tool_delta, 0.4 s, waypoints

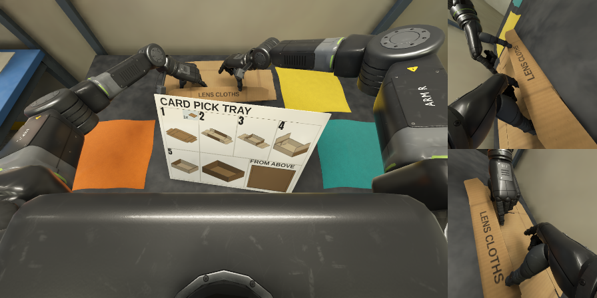R 26 524 548, -11 99 10, -73 -15 67, 74, tips 17 -15 122, 16 106 124, 6 43 74, -10 41 66, -21 39 60. L -134 560 542, 0 95 32, -100 1 -5, 68, tips 15 11 123, 15 -100 125, 6 -44 75, -10 -40 66, -22 -39 60. Base. Head 0 66. Camera 574, 0 92 39, 100 0 0

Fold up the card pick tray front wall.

R500500506497500499485t491508501i500500500m500500499r500500500l500500500 L506501509499502501485t507495502i503508502m500500500r500499500l500500500 B500500500
